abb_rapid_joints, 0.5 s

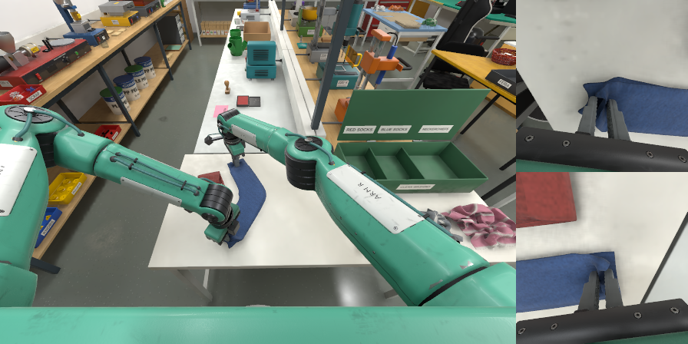R joints 77 -17 -100 21 -89 78 -78, 725 96 17, -3 -2 -100, 89 45 -4, 9. L joints 90 29 -122 125 67 -64 -15, 402 97 19, 5 -3 -100, 89 -45 6, 15. Torso joints 695. Base. Head 0 49. Camera 135 2 633, 66 0 -75, 0 -100 0
T_ROB_R: MoveAbsJ [76.8,-17.1,-99.8,21.1,-88.9,78.0,-77.8], vmax, fine, tool0;
T_ROB_R: g_MoveTo 9.2;
T_ROB_L: MoveAbsJ [90.0,29.2,-121.8,125.0,66.7,-63.6,-14.7], vmax, fine, tool0;
T_ROB_L: g_MoveTo 15.4;
Set_torso [695.0];
Set_base [0.0,0.0,0.0];
Set_head [-0.1,48.6];

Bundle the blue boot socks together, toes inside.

T_ROB_R: MoveAbsJ [77.7,-15.0,-99.9,25.4,-89.5,76.0,-75.3], vmax, fine, tool0;
T_ROB_R: g_MoveTo 22.9;
T_ROB_L: MoveAbsJ [90.8,29.6,-122.6,126.6,65.8,-63.4,-13.4], vmax, fine, tool0;
T_ROB_L: g_MoveTo 32.4;
Set_torso [691.0];
Set_base [0.0,0.1,0.0];
